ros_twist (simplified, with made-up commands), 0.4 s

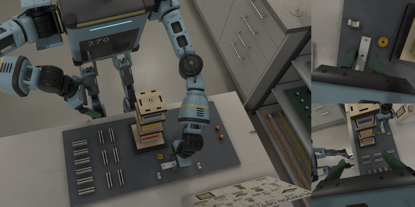R 394 -149 345, 8 56 -82, 99 -12 1, 110. L 626 112 34, -3 -25 -97, -99 13 0, 44. Base. Camera 984 -207 1250, -47 25 -84, 38 92 7

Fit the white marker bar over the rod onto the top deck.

right_twist: {linear: {x: 0.000, y: 0.000, z: 0.000}, angular: {x: 0.00, y: 0.00, z: 0.00}}
right_gripper: {position: 0.110}
left_twist: {linear: {x: -0.001, y: 0.000, z: -0.008}, angular: {x: -0.02, y: -0.01, z: 0.00}}
left_gripper: {position: 0.044}
cmd_vel: {linear: {x: 0.000, y: 0.000}, angular: {z: 0.000}}
